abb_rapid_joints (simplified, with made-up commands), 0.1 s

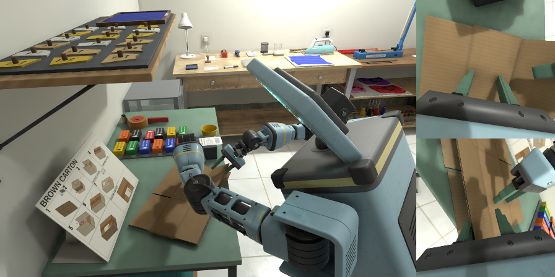R joints 95 41 -75 104 -112 41 -61, 585 -64 40, 42 65 -63, 67 25 70, 42. L joints 110 3 -75 47 -103 82 -27, 662 8 25, 8 -20 -98, -94 -34 0, 49. Torso joints 349. Base. Camera -38 693 802, 57 -64 -51, -76 -65 -4
T_ROB_R: MoveAbsJ [95.4,41.3,-75.0,103.9,-111.8,41.5,-60.9], v10, fine, tool0;
T_ROB_R: g_MoveTo 42.2;
T_ROB_L: MoveAbsJ [109.7,2.6,-74.9,47.4,-102.7,81.6,-27.4], v10, fine, tool0;
T_ROB_L: g_MoveTo 49.3;
Set_torso [348.5];
Set_base [0.0,0.0,0.0];

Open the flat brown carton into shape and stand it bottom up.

T_ROB_R: MoveAbsJ [95.5,40.8,-75.0,103.0,-112.0,41.2,-61.4], v40, fine, tool0;
T_ROB_R: g_MoveTo 2.2;
T_ROB_L: MoveAbsJ [108.7,2.2,-75.4,46.4,-102.9,80.7,-28.2], v100, fine, tool0;
T_ROB_L: g_MoveTo 49.7;
